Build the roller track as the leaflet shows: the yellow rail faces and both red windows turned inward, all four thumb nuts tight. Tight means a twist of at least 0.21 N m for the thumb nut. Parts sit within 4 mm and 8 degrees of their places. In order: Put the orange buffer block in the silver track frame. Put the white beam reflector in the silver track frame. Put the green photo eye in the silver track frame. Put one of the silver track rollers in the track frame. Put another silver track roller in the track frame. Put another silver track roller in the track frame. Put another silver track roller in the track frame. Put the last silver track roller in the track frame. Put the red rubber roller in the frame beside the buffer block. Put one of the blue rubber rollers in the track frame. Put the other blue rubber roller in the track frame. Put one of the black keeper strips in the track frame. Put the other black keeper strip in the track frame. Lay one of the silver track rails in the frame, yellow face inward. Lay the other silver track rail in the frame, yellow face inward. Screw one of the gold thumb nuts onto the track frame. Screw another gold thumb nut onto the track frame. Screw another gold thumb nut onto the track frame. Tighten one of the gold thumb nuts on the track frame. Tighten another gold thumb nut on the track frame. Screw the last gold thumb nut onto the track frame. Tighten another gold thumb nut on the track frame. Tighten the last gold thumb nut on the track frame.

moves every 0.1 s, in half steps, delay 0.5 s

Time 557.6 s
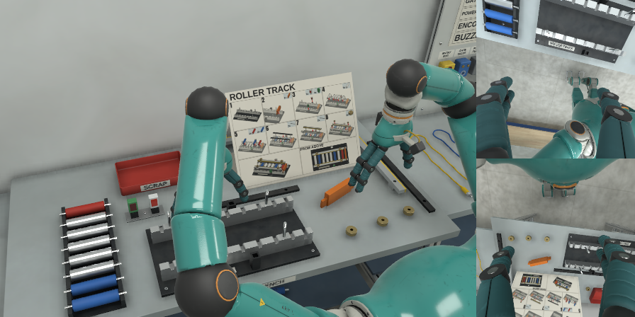C538 R583666457500600500412500453126t500425646i512574647m488574647e635644496 L491665427501600500588500547126t500575645i512426647m488426647e493641361

hold
R500494500 L500492500
R501478497e500480496 L501476497e511474494
R502460495503500501500e504460492 L502460495503500501500e517450487
R502450495e507450489 L503448497e520438486
R502454499e505456492 L502454499e521440494
R499464503e507462495 L499466503e518444496
R496486506497500499500e504480500 L496486506497500499500e510462498
L497502503
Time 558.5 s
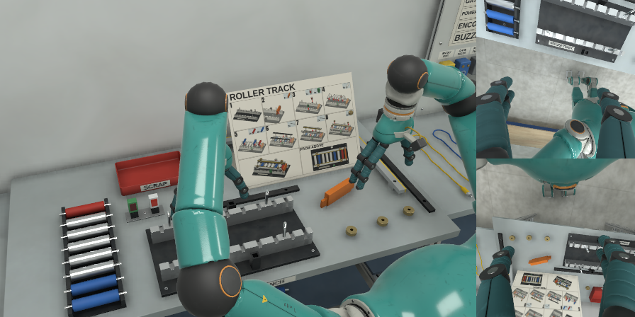C538 R583661456499600501412500453126t500425646i512574647m488574647e635639495 L491659426500600501588499547126t500575645i512426647m488426647e495636360

L499506503
R500498500
hold
hold
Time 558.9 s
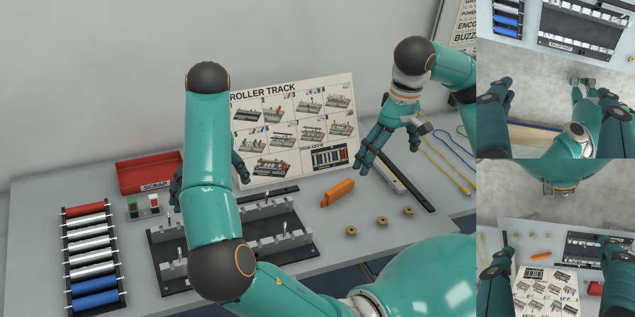C538 R583654456500600500412500453126t500425646i512574647m488574647e637631494 L491652426500600500588500547126t500575645i512426647m488426647e499624359

hold
L495500498
L490500491502498499500
L484502487504498499500
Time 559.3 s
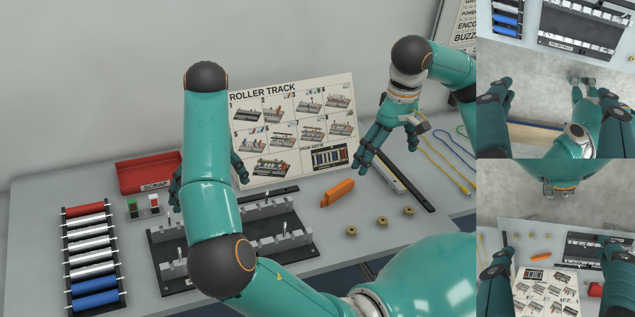C538 R583654457500600500412500453126t500425646i512574647m488574647e636632494 L491653427501600500588500547126t500575645i512426647m488426647e498624359

L478502482506498498500e492510478
L475504479506496500500e492514473
L472508476508496499500e485520471
L467514476507496497500e480528469
L465518475509498495500e478532470
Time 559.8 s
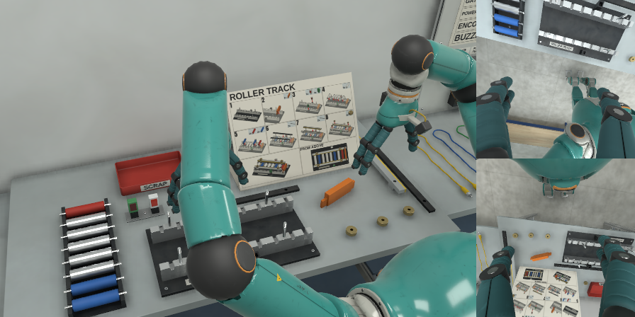C538 R583654457500600500412500453126t500425646i512574647m488574647e637632494 L490653426501600501588499548126t500575645i512426647m488426647e497626357

L464524477509498495500e474540471
L468530482509500495500e472544476
L470534488509502495500e470548482
L473542495508504493500e467552487
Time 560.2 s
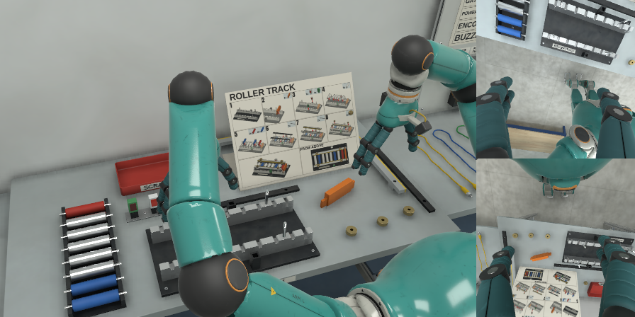C538 R583654457500600500412500453126t500425646i512574647m488574647e637632494 L485654422502600505587496550126t500575645i512426647m488426647e495629353

L476548505505506492500e466552496
L480554516504506492500e467552504
L488560526502506493500e466554513
L496564536502508493500e465552522
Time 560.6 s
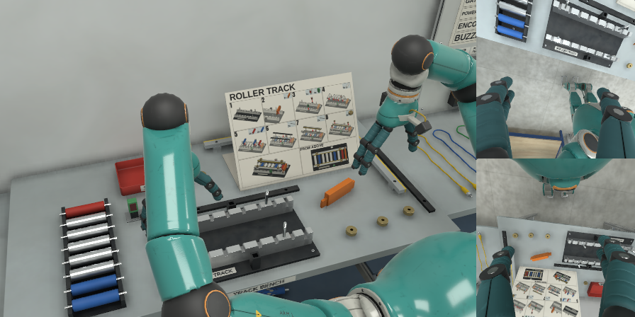C538 R583654457500600500412500453126t500425646i512574647m488574647e637631494 L478659417506599512586489550126t500575645i512426647m488426647e489637346

L505564543500512496500e469546531
L515560550497514499500e472540540
L523558555496516500500e475532548
L533554558496516501500e478526555
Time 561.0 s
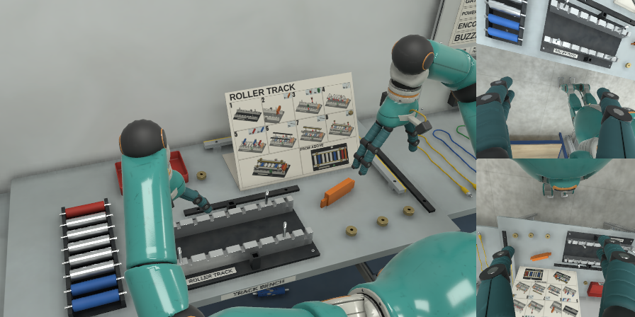C538 R583654457500600500412500453126t500425646i512574647m488574647e637631494 L472669418512598517587481546126t500575645i512426647m488426647e482649346

L537550559494516502500e482520556
L540544555495518504500e488510558
L543536552496520508500e492502559
L544530548495518510500e496498551
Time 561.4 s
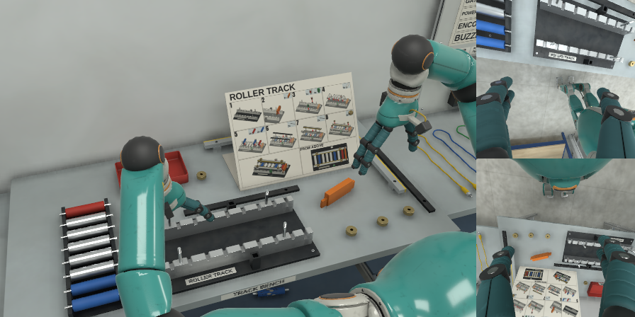C538 R583654457500600500412500453126t500425646i512574647m488574647e636632494 L474684428517597515590478538126t500575645i512426647m488426647e474661355

L543528541495516510500e498496552
L539522537495516510500e501492549
L535518532495516510500e504486545
L531514527498514511500e505486537
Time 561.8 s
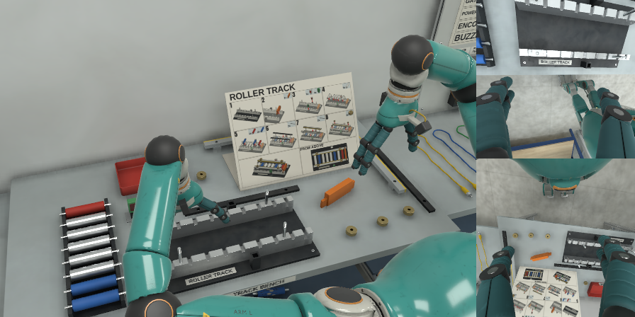C538 R583654457500600500412500453126t500425646i512574647m488574647e636632494 L481694439517598509594481528126t500575645i512426647m488426647e471664364

L527512522498512511500e505488530
L523508517499510509500e505488526
L518506513498508507500e505488519
L512504508500506504500e506488515
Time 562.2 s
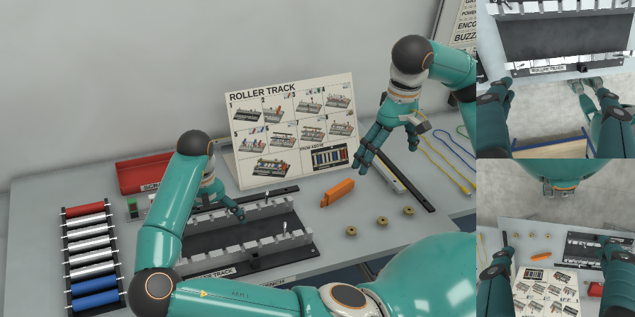C538 R583654457500600500412500453126t500425646i512574647m488574647e636632494 L491700449509600503598490514126t500575645i512426647m488426647e471662378

L506504504499504503500
L503500501
hold
hold
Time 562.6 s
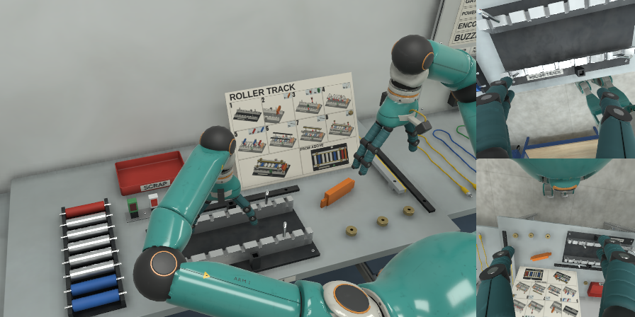C538 R583654457500600500412500453126t500425646i512574647m488574647e637631494 L496702453503600501600497507126t500575645i512426647m488426647e472660383

R499520520500502500500t500501500i500499500m500499500e521500505
R498542539500508500500t500510500i500490500m500490500e544500509
R497566565500524500500t500512500i500488500m500488500e561500509
R495582583500542500500t500510499i500489499m500489499e559514516
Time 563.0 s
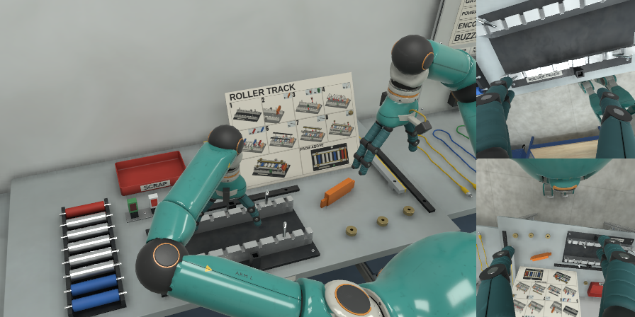C538 R583654457500600500412500453126t500425646i512574647m488574647e637631494 L498703454500600500600500503126t500575645i512426647m488426647e472658386

R496592591500556500500t500508499i500490499m500490499e548532525
R494596592500564500500t500506500i500489500m500489500e536540527
R494596592500566500500t500506500i500488500m500488500
R494594592501564502500t500506500i500488500m500488500
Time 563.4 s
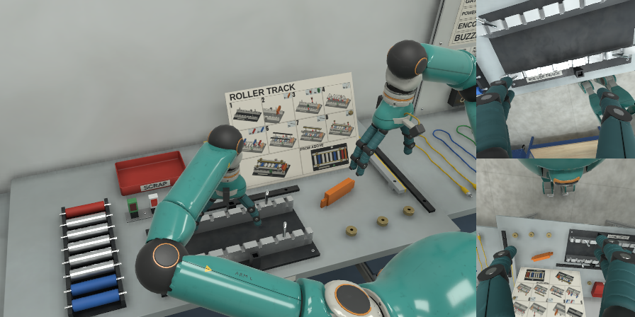C538 R582660462500600500410500457118t500431646i512567647m488567647e641631495 L498703454500600500600500503126t500575645i512426647m488426647e472658385

R494594592501564502500t500507500i500488500m500488500
R494594592500566500500t500508500i500488500m500488500
R494594592502566499500t500509500i500488500m500488500
R493594590503564501500t500509500i500488500m500488500
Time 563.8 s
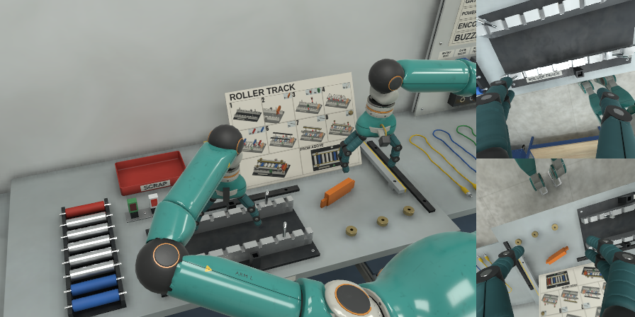C538 R581683484501600499400501505091t500443646i512551647m488551647e652639501 L498703454500600500600500504126t500575645i512426647m488426647e472658385

R494596588501554502500t500509500i500489500m500489500
R495592579501542502500t500509500i500495500m500495500
R498576556503524501500t500512500i500496500m500496500
R497554531503510501500t500512500
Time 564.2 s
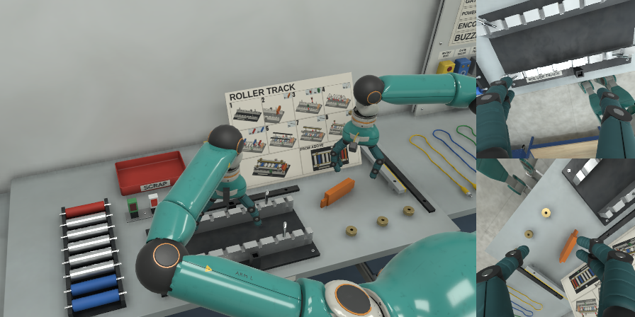C538 R580704505501600499414501551067t500452646i512537647m488537647e654649506 L498703454500600500600500504126t500575645i512426647m488426647e472658385

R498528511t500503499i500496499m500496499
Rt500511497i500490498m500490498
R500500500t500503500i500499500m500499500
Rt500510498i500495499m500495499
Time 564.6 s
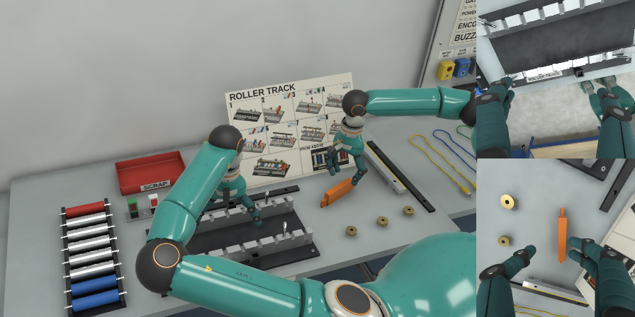C538 R579723521500600499435500576046t500464646i512528647m488528647e653660509 L498703455500600500600500504126t500575645i512426647m488426647e472658385

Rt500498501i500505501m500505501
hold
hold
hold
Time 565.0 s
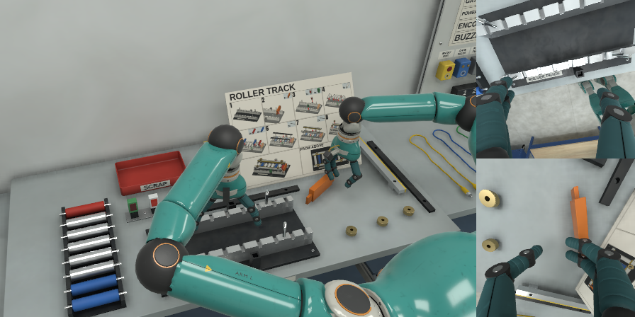C538 R579727522500600500436500577029t500474644i512521646m488521646e653661510 L498703454500600500600500504126t500575645i512426647m488426647e472658385

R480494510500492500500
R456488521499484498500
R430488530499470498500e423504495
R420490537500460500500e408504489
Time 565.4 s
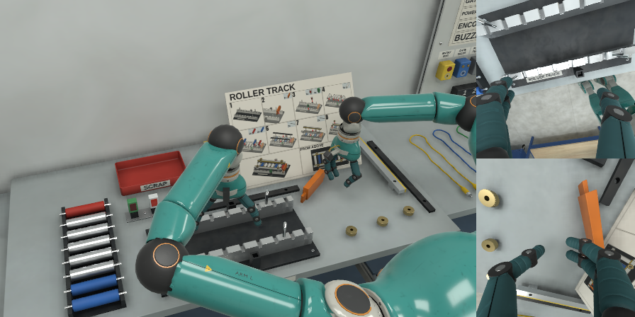C538 R579727522500600500436500577034t500473645i512525646m488525646e653662510 L498703454500600500600500504126t500575645i512426647m488426647e472658385

R438502530500468500500e428514491
R464514518502484499500e459518494
R486514507503494501500e482508498
hold
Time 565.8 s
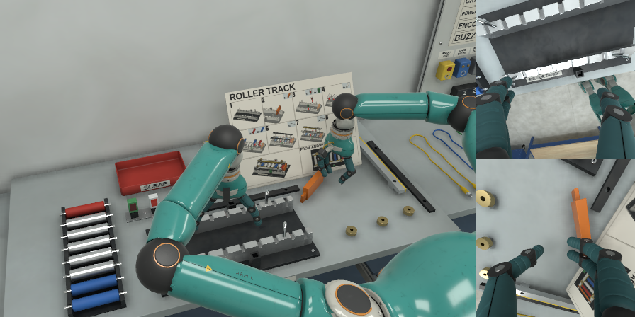C538 R573725526500600500429501571036t500473645i512526646m488526646e648662510 L498703454500600500600500504126t500575645i512426647m488426647e472658385

hold
hold
hold
hold
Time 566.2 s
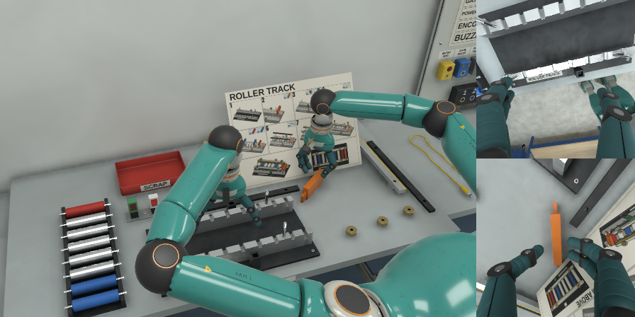C538 R561726531501600500417501556036t500473645i512526646m488526646e632665508 L498703454500600500600500504126t500575645i512426647m488426647e472658385

R503512503
R504526505
R504534505
R501534502
R500532500
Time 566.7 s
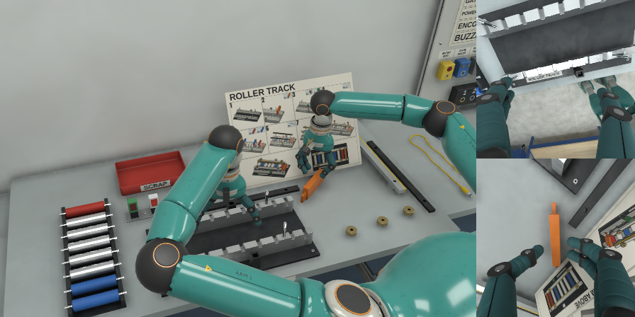C538 R561727531500600500417500556036t500473645i512526646m488526646e632664508 L498703454500600500600500504126t500575645i512426647m488426647e472658385

R499526498t500503500i500496500m500496500
R499518498t500511500i500488500m500488500
R500510500t500511500
Ri500493500m500493500
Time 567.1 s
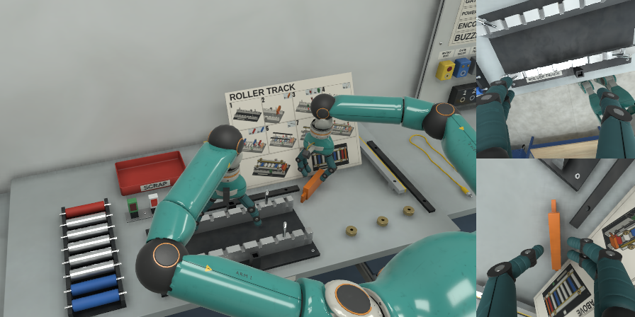C538 R562731532500600500417500556036t500473645i512526646m488526646e633667508 L498703454500600500600500504126t500575645i512426647m488426647e472658385

Rt500507498i500494498m500494498
Rt500517492i500486494m500486494
Rt500526486i500478490m500479490
R500496500i500480491m500480491
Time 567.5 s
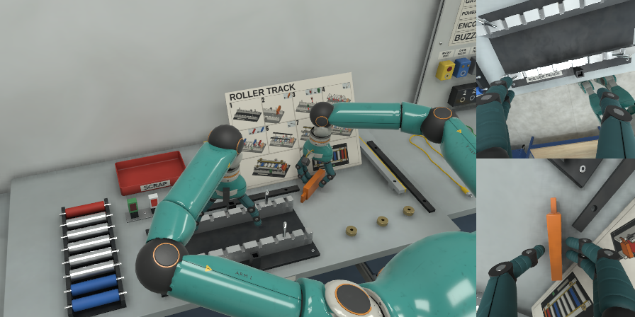C538 R562737531500600500417500556023t500479645i512519647m488519647e633670509 L498703454500600500600500504126t500575645i512426647m488426647e472658385

R499480498i500479491m500480491
R496458491498494501500
R485440467498474501500t500525487m500479491
R474434443500454500500e488460490
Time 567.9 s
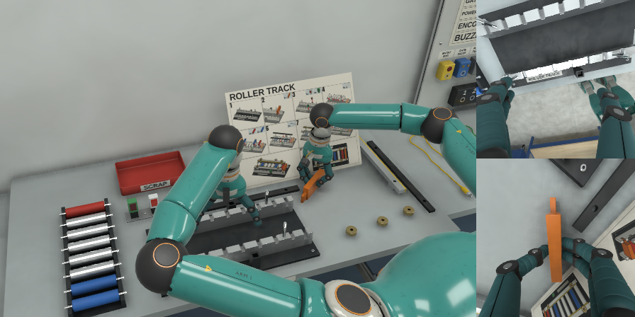C538 R562737532500600500417500556012t500485644i512514646m488514646e633670509 L498703454500600500600500504126t500575645i512426647m488426647e472658385

R464442422500440500500
R459456408500434500500
R455466402500436500500
R455474402500438500500t500524488i500480491m500480491
